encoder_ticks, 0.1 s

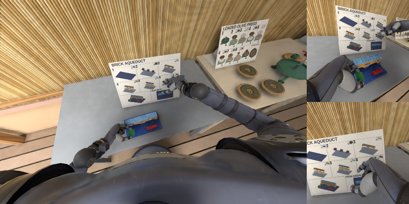R joints 18 52 -40 128 24 -51 92, 479 -123 902, 18 67 -72, 97 -26 0, 28, tips 15 17 125, 15 76 126, 6 43 74, -10 40 66, -21 39 60. L joints -43 32 -11 139 30 -35 39, 268 98 819, 2 -70 -71, -100 -3 0, 15, tips 15 -26 124, 15 -66 125, 7 -45 62, -10 -42 56, -22 -41 51. Torso joints 692. Base. Head -8 60. Camera 116 -9 1386, 50 -7 -87, -14 -99 0
2249,2642,1590,3510,2315,1465,3100,28,15,17,125,15,76,126,6,43,74,-10,40,66,-21,39,60,1555,2409,1921,3632,2391,1648,2494,15,15,-26,124,15,-66,125,7,-45,62,-10,-42,56,-22,-41,51,692,0,0,2048,1957,2731

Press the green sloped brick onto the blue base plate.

2248,2641,1590,3509,2313,1464,3100,28,15,17,124,15,76,125,6,43,75,-10,40,66,-21,39,60,1500,2361,1951,3601,2349,1706,2495,0,16,-43,120,18,-49,120,7,-45,62,-11,-42,56,-22,-42,51,692,0,0,2048,1957,2730
